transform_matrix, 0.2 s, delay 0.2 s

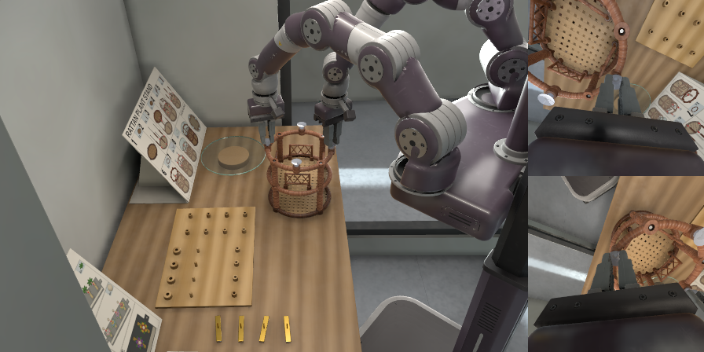R 393 28 223, 1 0 -100, 29 96 1, 14. L 546 131 223, 1 1 -100, 60 80 1, 14. Base. Camera -238 949 1010, 54 -55 -63, -74 -67 -5
right matrix: -0.958 0.285 0.006 0.393 0.285 0.958 0.004 0.028 -0.005 0.006 -1.000 0.223; gripper: 0.014
left matrix: -0.799 0.601 0.008 0.546 0.601 0.799 0.007 0.131 -0.003 0.010 -1.000 0.223; gripper: 0.014
base: 0.000 0.000 0.000

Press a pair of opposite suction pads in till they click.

right matrix: -0.958 0.285 -0.002 0.393 0.285 0.958 0.003 0.027 0.003 0.002 -1.000 0.217
left matrix: -0.799 0.601 -0.003 0.544 0.601 0.799 0.005 0.130 0.005 0.002 -1.000 0.217
